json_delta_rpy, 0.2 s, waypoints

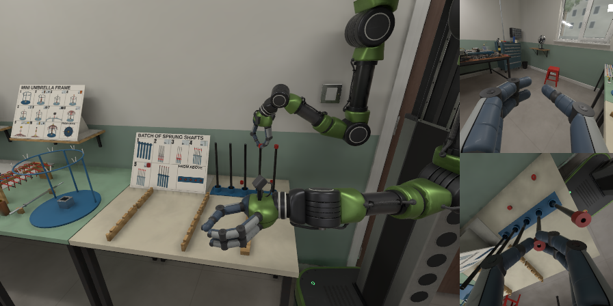R 436 -276 992, 5 1 -100, -77 64 -3, 4, tips 0 -11 143, 12 7 145, -12 15 146. L 604 331 1045, 87 49 -8, 49 -87 -3, 16, tips 0 17 146, 12 -16 147, -12 -16 146. Base. Camera 562 679 1364, 1 -92 -40, -100 -1 -2

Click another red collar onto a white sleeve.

{"right": {"position": {"x": -0.1, "y": 0.0, "z": -0.5}, "rotation": {"roll": -0.1, "pitch": 0.0, "yaw": 0.0}, "grip": 0.00, "thumb": {"thumb_x": 0.0, "thumb_y": -1.0, "thumb_z": 0.0}, "index": {"index_x": 0.0, "index_y": 1.0, "index_z": 0.0}, "middle": {"middle_x": 0.0, "middle_y": 0.0, "middle_z": 1.0}}, "left": {"position": {"x": 0.0, "y": -0.1, "z": -0.1}, "thumb": {"thumb_x": 0.0, "thumb_y": 0.1, "thumb_z": 0.0}, "index": {"index_x": 0.0, "index_y": -0.1, "index_z": 0.1}, "middle": {"middle_x": 0.0, "middle_y": 0.8, "middle_z": -0.3}}, "base": {"forward": 0.0, "left": -0.2, "turn_left": 0.0}}
